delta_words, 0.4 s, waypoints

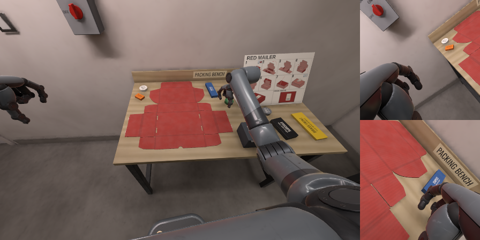R 261 535 590, 5 99 -15, -29 16 94, 43, tips 17 3 123, 27 81 115, 6 44 75, -13 40 67. L -443 294 293, 0 100 -4, 11 -4 -99, 43, tips 17 -3 123, 27 -82 116, 6 -44 75, -13 -40 67. Base. Head -10 50. Camera 618, 0 77 64, 100 0 0

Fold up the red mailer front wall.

R down 36 near 1 tipaway 0 close 16t500510492i500491493m500500500r500500500 L right 39 down 66 away 64 tipnear 1 cw 4 close 17t500488488i500507493m500500500r500500500 B500500500 E500500
